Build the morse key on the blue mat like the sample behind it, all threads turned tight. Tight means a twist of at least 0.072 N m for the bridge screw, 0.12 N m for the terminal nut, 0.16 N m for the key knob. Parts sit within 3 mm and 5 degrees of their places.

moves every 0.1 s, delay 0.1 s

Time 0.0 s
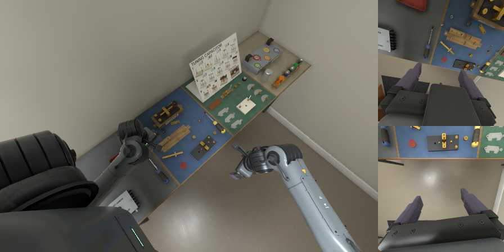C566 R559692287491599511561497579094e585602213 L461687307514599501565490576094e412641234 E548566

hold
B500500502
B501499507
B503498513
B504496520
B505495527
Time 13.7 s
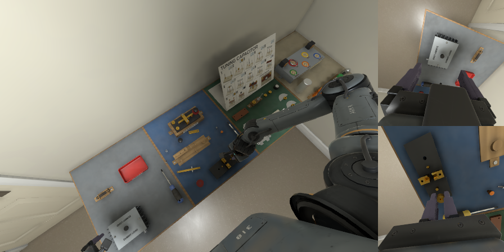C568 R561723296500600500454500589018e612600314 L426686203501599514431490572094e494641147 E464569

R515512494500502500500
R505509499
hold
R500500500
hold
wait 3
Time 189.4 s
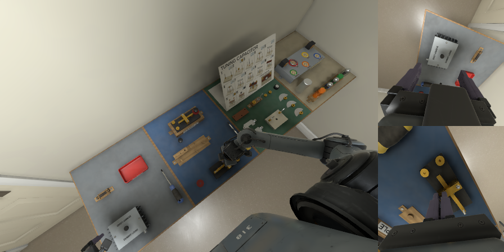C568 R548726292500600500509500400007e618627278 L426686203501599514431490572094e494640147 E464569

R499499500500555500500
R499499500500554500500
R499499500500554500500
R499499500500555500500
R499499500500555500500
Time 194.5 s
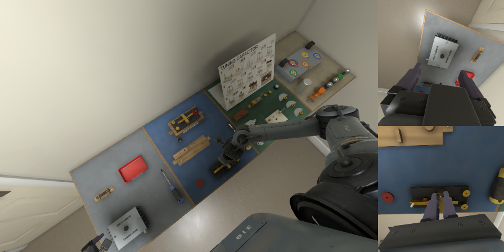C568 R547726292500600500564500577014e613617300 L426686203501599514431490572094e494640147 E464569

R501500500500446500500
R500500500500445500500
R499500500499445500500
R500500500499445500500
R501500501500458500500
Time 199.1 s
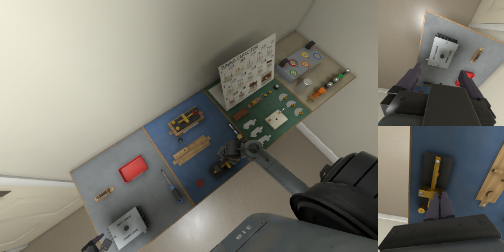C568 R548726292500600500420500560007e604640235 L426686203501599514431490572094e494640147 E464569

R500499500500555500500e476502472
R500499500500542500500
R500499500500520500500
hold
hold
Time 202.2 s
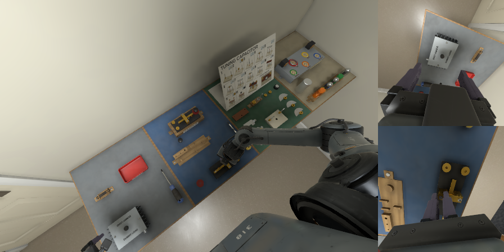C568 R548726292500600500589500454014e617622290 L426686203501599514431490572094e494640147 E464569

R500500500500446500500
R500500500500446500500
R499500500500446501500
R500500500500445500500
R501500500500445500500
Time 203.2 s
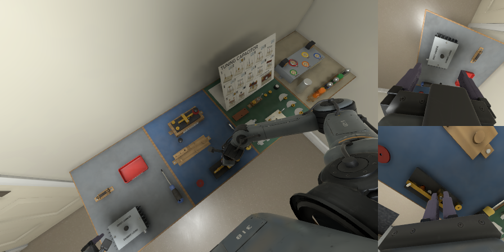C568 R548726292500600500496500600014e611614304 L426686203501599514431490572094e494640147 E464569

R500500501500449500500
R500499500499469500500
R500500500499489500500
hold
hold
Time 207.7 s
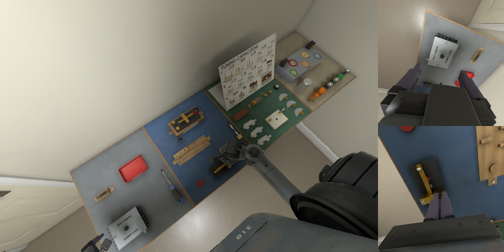C568 R548726292501600500461500592007e598641227 L426686203500599514431490572094e494640147 E464569

R500500500500511500500
hold
hold
R500500500500499500510
R500500500500500500508
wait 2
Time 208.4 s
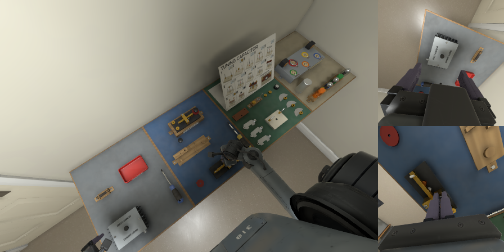C568 R548726292500600500478500598007e595641223 L426686203501599514431490572094e494640147 E464569

hold
hold
R500500500500487500500
R500500500500465500500e514500517
R500500501500450500500
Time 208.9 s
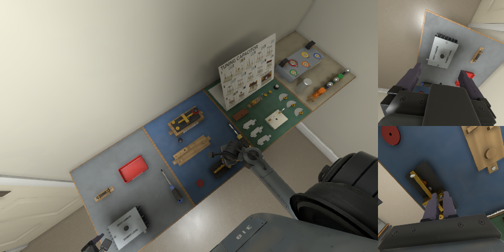C568 R548726292500600500471500596015e596641224 L426686202501599514431490572094e494640147 E464569

R500500501500446501500e522499531
R500500500499446501500
R500500499499446500500e522494539
R499500500500446500500
R501500500500446500500
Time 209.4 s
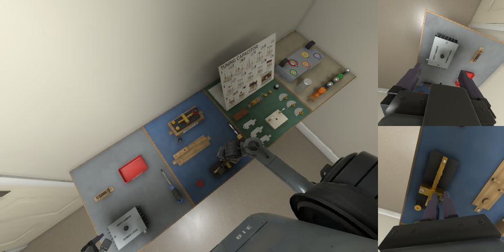C568 R547726292500600500404500527015e608639242 L426686202501599514431490572094e494640147 E464569

R500500500499445500500
R499500500499445500500
R500500500500446500500
R501500500500447500500
R500500500499446500500
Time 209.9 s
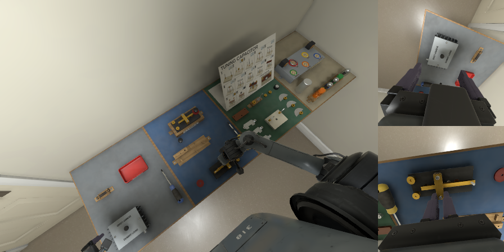C568 R547726292500600500429501430015e617633265 L426686203501599514431490572094e494641147 E464569

R499500500499446500500
R500500500499446501500
R500500500499445501500
R500500500500445500500
R499500500500446500500
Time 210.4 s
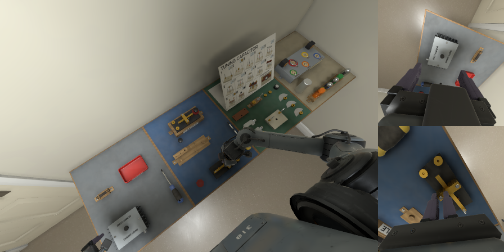C568 R548726292500600500525500403015e618625283 L426686203501599514431490572094e494640147 E464569

R500500499500446500500
R500499500500445500500
R500499500500445500500
R500500500499446501500
R500500500499446500500
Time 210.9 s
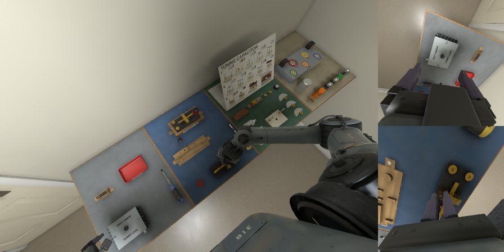C568 R547726292501600500596500474015e616620293 L426686203501599514431490572094e494640147 E464569

R500500501500445500500
R500500500500445501500
R500500500500446500500
R500500500500446500500
R500500500500445500500
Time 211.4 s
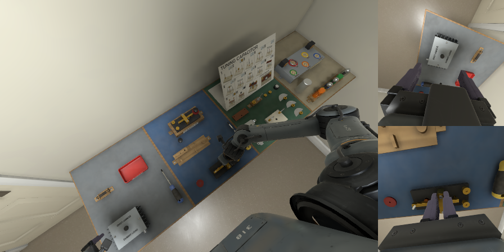C568 R548726292500600500571500570015e613616300 L426686203501599514431490572094e494640147 E464569

R501500500500445500500
R500500500499446500500
R499500500499445500500
R500500500500445500500
R500500500500458500500
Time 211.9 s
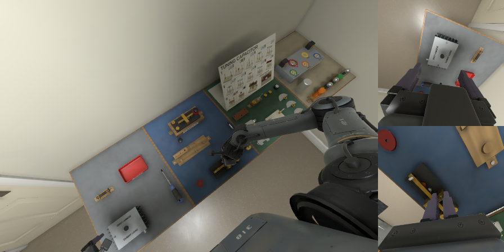C568 R547726292500600500475500597015e610613306 L426686203501599514431490572094e494640147 E464569

R500500500500480500500
hold
hold
hold
R500500500500501500485
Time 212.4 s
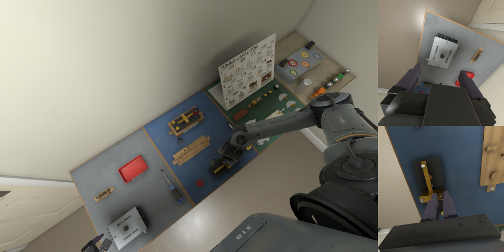C568 R548726292501600500440500580015e609612308 L426686203501599514431490572094e494640147 E464569

hold
hold
hold
hold
hold
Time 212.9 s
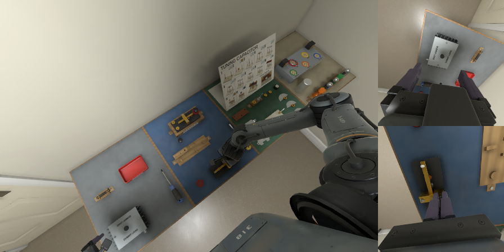C568 R548726292500600500441500581008e609612308 L426686203501599514431490572094e494640147 E464569

hold
hold
R500500500499512500500
R500500500500534500500
R500500500500550500500
R500500500500554500500
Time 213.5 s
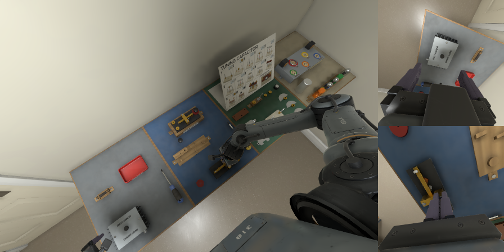C568 R548726292500600500471500596007e609613307 L426686203501599514431490572094e494640147 E464569

R500500500500555500500
R500500500500555500500
R500500499500554500500
R500500499500554500500
R500500499500555500500
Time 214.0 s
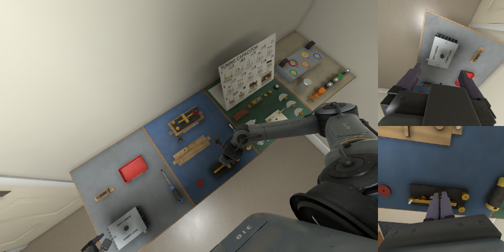C568 R548726292500600500568500573007e613616301 L426686203501599514431490572094e494640147 E464569

R500500499500555500500
R500500499500554500500
R500500499500555500500
R500500499500555500500
R500500499500554500500
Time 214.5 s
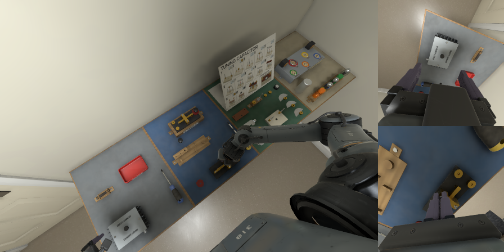C568 R548726292500600500597500477007e616619295 L426686203501599514431490572094e494640147 E464569

R500500499500554500500
R500500499500555500500e504512479
R499500499499555500500
R499500499500555500500
R499500499500555500500
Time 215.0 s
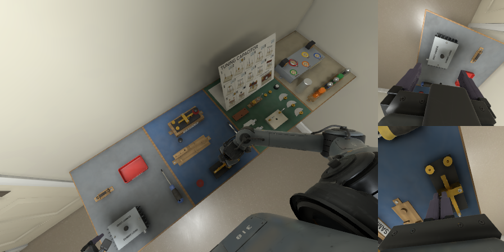C568 R548726292500600500529500404007e618624284 L426686203501599514431490572094e494640147 E464569

R499500499500555500500
R499500499500554500500
R499500499500554500500
R499500500500554500500
R499500500500555500500
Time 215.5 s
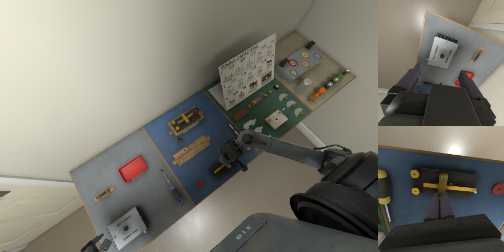C568 R548726292501600500432500427007e618631270 L426686203501599514431490572094e494640147 E464569

R499499500500555500500
R499499500500554500500
R499499500501554500500
R499500500501555500500
R499500500500555500500
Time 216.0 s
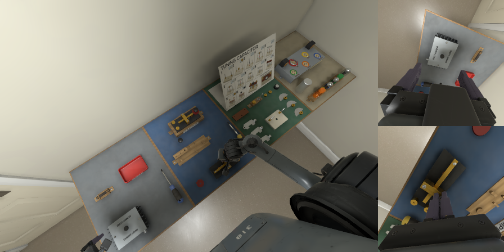C568 R548726292500600500403500522007e611638247 L426686203501599514431490572094e494640147 E464569

R499500500500555500500
R499500500500555500500e478502466
R500500500500555500500
R500500500500542500500
R500500499500520500500
